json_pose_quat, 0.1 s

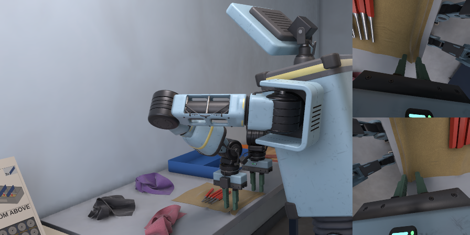R 267 -102 27, 0 0 -100, 100 1 0, 22. L 267 114 27, 0 -1 -100, -100 1 0, 24. Base. Camera -379 1241 534, 61 -78 -14, -79 -61 -5
{"right": {"position": [0.267, -0.102, 0.027], "rotation": [0.001, -0.704, -0.710, 0.001], "gripper": 0.022}, "left": {"position": [0.267, 0.114, 0.027], "rotation": [0.004, 0.705, -0.710, 0.003], "gripper": 0.024}, "base": [0.000, 0.000, 0.000]}

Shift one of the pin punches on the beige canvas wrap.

{"right": {"position": [0.268, -0.102, 0.042], "rotation": [0.002, -0.703, -0.711, 0.002]}, "left": {"position": [0.268, 0.114, 0.042], "rotation": [0.004, 0.705, -0.710, 0.002]}}
